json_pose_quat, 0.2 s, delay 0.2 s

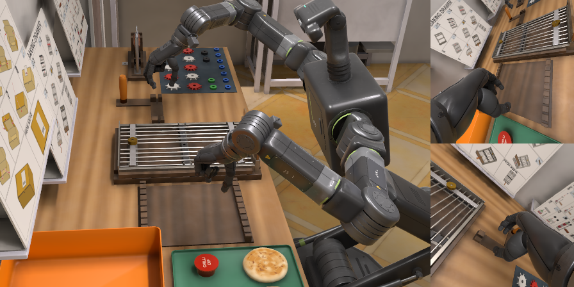R 576 -210 952, -2 1 -100, 100 4 -2, 40, tips 15 19 124, 24 74 125, 6 74 125, -10 40 66, -21 39 60. L 470 342 971, 0 0 -100, -64 77 0, 21, tips 15 -21 124, 15 -72 126, 6 -44 74, -10 -40 66, -21 -39 60. Base. Camera 639 1454 1803, -12 -83 -54, -99 11 5
{"right": {"position": [0.576, -0.210, 0.952], "rotation": [0.011, -0.693, -0.721, 0.006], "gripper": 0.040, "thumb": [0.015, 0.019, 0.124], "index": [0.024, 0.074, 0.125], "middle": [0.006, 0.074, 0.125], "ring": [-0.010, 0.040, 0.066], "little": [-0.021, 0.039, 0.060]}, "left": {"position": [0.470, 0.342, 0.971], "rotation": [0.001, 0.341, -0.940, 0.002], "gripper": 0.021, "thumb": [0.015, -0.021, 0.124], "index": [0.015, -0.072, 0.126], "middle": [0.006, -0.044, 0.074], "ring": [-0.010, -0.040, 0.066], "little": [-0.021, -0.039, 0.060]}, "base": [0.000, 0.000, 0.000]}

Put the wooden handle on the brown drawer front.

{"right": {"position": [0.653, -0.277, 0.953], "rotation": [0.002, -0.698, -0.716, 0.000], "little": [-0.021, 0.039, 0.059]}, "left": {"gripper": 0.022}}
